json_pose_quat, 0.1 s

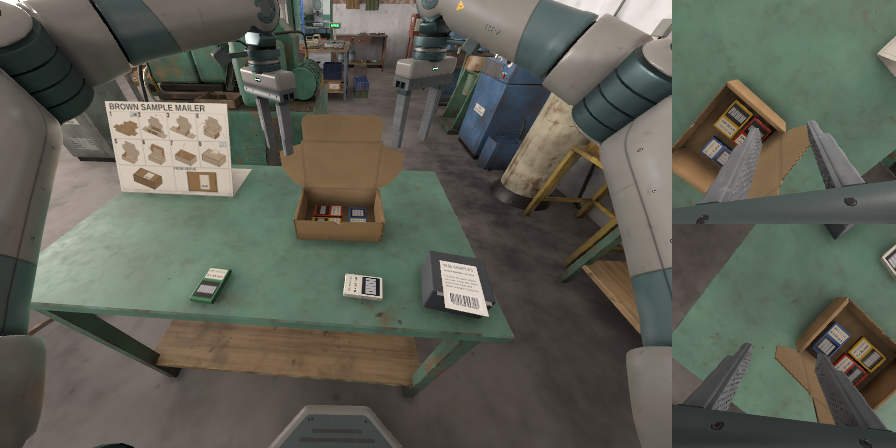R 708 -179 248, 0 -1 -100, -51 86 0, 79. L 697 156 229, 0 0 -100, 64 77 0, 57. Base. Head 1 43. Camera 139 2 483, 73 1 -69, 2 -100 0
{"right": {"position": [0.708, -0.179, 0.248], "rotation": [0.001, 0.265, -0.964, 0.002], "gripper": 0.079}, "left": {"position": [0.697, 0.156, 0.229], "rotation": [0.001, 0.342, 0.940, -0.002], "gripper": 0.057}, "base": [0.000, 0.000, 0.000], "head": [0.016, 0.754]}

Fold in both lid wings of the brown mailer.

{"left": {"position": [0.721, 0.174, 0.246], "rotation": [0.000, 0.398, 0.917, 0.002]}}
